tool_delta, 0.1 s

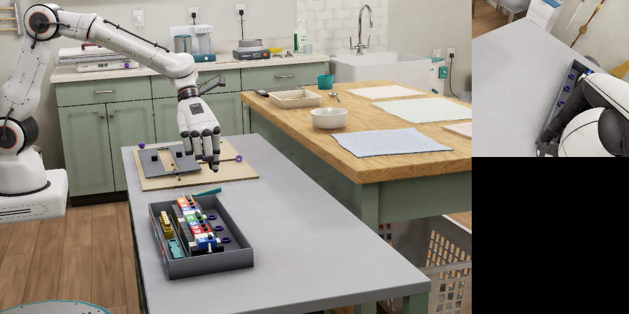R -88 481 1621, 9 99 6, 28 3 -96, 0, tips 22 54 176, 24 74 179, 9 62 105, -14 57 94, -31 55 84. Base. Camera 605, -1 27 96, 100 5 0

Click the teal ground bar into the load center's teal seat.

R499493503501498490511t500489500i497521501m500500500r500500500l500500500
